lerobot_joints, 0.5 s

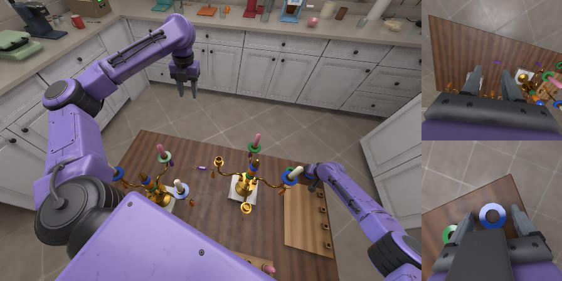R joints 59 24 91 42 -105 -44 41, 678 -257 19, 43 1 -90, 2 -100 0, 80. L joints 94 63 100 92 -41 -130 -85, 525 359 407, 0 0 -100, 32 -95 0, 42. Torso joints 823. Base. Head 29 54. Camera 114 35 809, 51 28 -81, 48 -88 0
{"right_j1.pos": 58.5, "right_j2.pos": 23.8, "right_j3.pos": 91.2, "right_j4.pos": 42.3, "right_j5.pos": -104.7, "right_j6.pos": -43.7, "right_j7.pos": 41.0, "right_grip.pos": 85, "left_j1.pos": 93.9, "left_j2.pos": 62.9, "left_j3.pos": 100.4, "left_j4.pos": 91.7, "left_j5.pos": -40.5, "left_j6.pos": -130.5, "left_j7.pos": -84.8, "left_grip.pos": 44, "t1.pos": 823.0, "forward.pos": 0.0, "left.pos": 0.0, "turn_left.pos": 0.0, "pan.pos": 28.6, "tilt.pos": 54.3}

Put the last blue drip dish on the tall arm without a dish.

{"right_j1.pos": 58.6, "right_j2.pos": 23.9, "right_j3.pos": 91.1, "right_j4.pos": 42.4, "right_j5.pos": -104.7, "right_j6.pos": -43.8, "right_j7.pos": 41.1, "right_grip.pos": 46, "left_j1.pos": 93.9, "left_j2.pos": 62.9, "left_j3.pos": 100.4, "left_j4.pos": 91.7, "left_j5.pos": -40.5, "left_j6.pos": -130.5, "left_j7.pos": -84.9, "left_grip.pos": 44, "t1.pos": 822.9, "forward.pos": 0.0, "left.pos": 0.0, "turn_left.pos": 0.0, "pan.pos": 28.5, "tilt.pos": 54.3}
